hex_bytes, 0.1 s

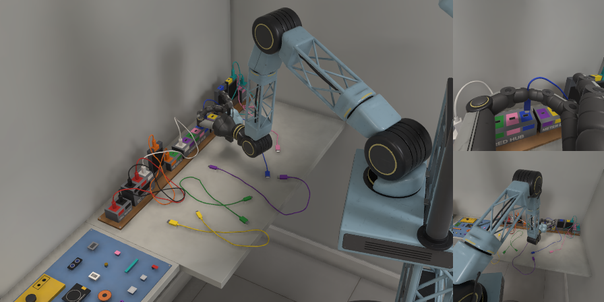R -103 1336 1978, -67 -1 74, 74 2 67, 0, tips 0 -11 158, 30 95 177, 0 8 161, -30 94 176. Base. Camera 2290, -1 61 79, 100 2 0

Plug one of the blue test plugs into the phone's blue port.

7BA7F184F7F181E7F4FF2800800800800800800800800800800800800800800800
